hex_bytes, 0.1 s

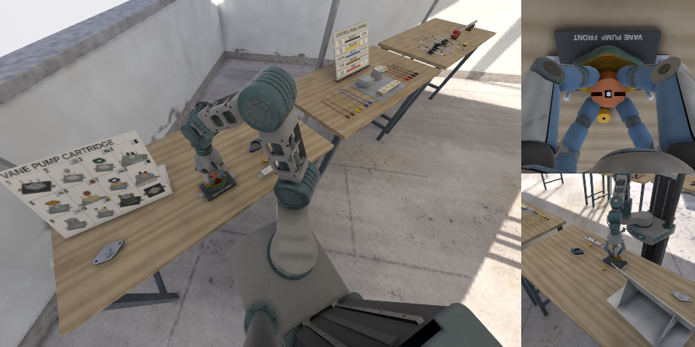R -204 631 421, -2 100 0, -99 -2 13, 34, tips 0 -27 157, 27 0 157, 0 26 157, -26 0 157. Base. Camera 719, 0 83 56, 100 0 0

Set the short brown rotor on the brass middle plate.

7FA7FB81B800800800E0A800800800800800800800800800800800800800800800
